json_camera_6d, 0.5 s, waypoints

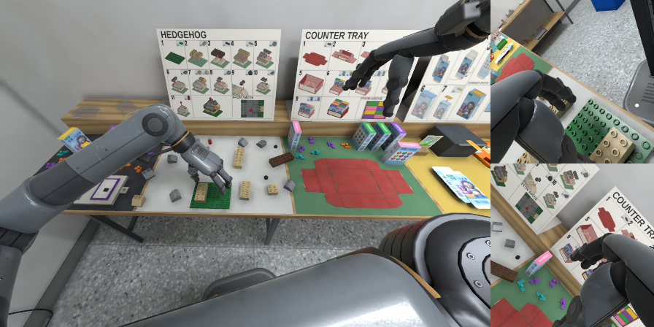R 280 -153 373, 0 64 77, -25 -75 62, 96, tips 17 -13 122, 29 106 123, 6 107 125, -18 107 121. L -108 61 502, 0 64 77, -94 -27 23, 81, tips 16 2 123, 28 -95 125, 6 -95 125, -13 -41 66. Head -14 51. Camera 497, 0 -63 -77
{"right": {"position": [0.280, -0.153, 0.373], "rotation": [-0.967, 0.195, -0.162, -0.253, -0.746, 0.616], "gripper": 0.096, "thumb": [0.017, -0.013, 0.122], "index": [0.029, 0.106, 0.123], "middle": [0.006, 0.107, 0.125], "ring": [-0.018, 0.107, 0.121]}, "left": {"position": [-0.108, 0.061, 0.502], "rotation": [-0.349, 0.719, -0.601, -0.937, -0.266, 0.226], "gripper": 0.081, "thumb": [0.016, 0.002, 0.123], "index": [0.028, -0.095, 0.125], "middle": [0.006, -0.095, 0.125], "ring": [-0.013, -0.041, 0.066]}, "head": [-0.246, 0.884]}

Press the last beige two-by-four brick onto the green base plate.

{"right": {"position": [0.281, -0.153, 0.373], "rotation": [-0.967, 0.194, -0.163, -0.253, -0.746, 0.616], "gripper": 0.096, "thumb": [0.017, -0.013, 0.122], "index": [0.029, 0.106, 0.124], "middle": [0.006, 0.107, 0.125], "ring": [-0.018, 0.107, 0.121]}, "left": {"position": [-0.037, 0.054, 0.504], "rotation": [-0.918, 0.304, -0.255, -0.397, -0.709, 0.583], "gripper": 0.081, "thumb": [0.016, 0.001, 0.123], "index": [0.028, -0.095, 0.125], "middle": [0.006, -0.095, 0.125], "ring": [-0.013, -0.041, 0.066]}, "head": [-0.246, 0.884]}
